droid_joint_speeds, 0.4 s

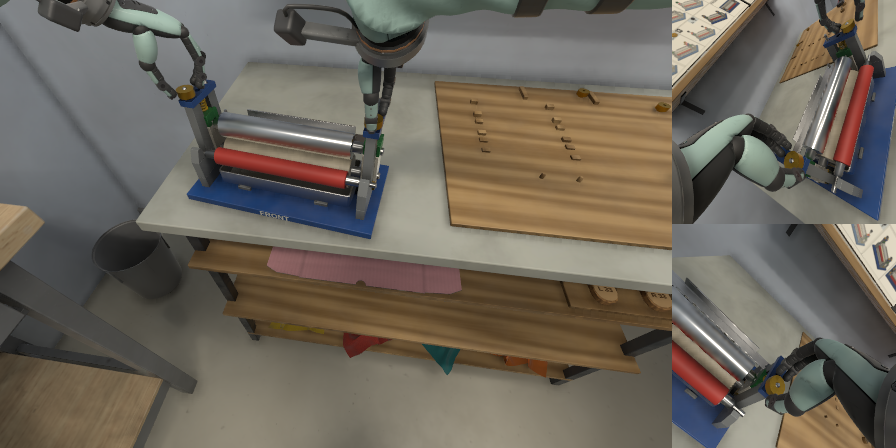R joints 133 48 -93 95 113 -99 123, 591 -47 178, -1 2 -100, 96 -28 -1, 27, tips 10 19 104, 18 58 105, 3 59 105. L joints 95 63 -46 73 123 -91 14, 665 221 180, 0 -3 -100, -70 72 -2, 28, tips 14 -19 104, 17 -61 106, 3 -59 105. Torso joints 126. Base. Head 0 34. Camera 233 1 402, 62 0 -78, 0 -100 0

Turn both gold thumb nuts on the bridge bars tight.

[-0.50, 0.31, 0.56, 0.14, -0.27, 0.61, -1.67, 0.62, 0.004, -0.002, 0.000, 0.000, 0.005, 0.000, 0.000, 0.002, 0.000, 0.18, 0.18, -0.41, 0.55, -0.82, 0.13, 1.77, 0.62, -0.003, 0.002, 0.000, 0.000, 0.000, 0.000, 0.000, -0.002, 0.000, 0.000, 0.000, 0.000, 0.000, 0.00, 0.00]
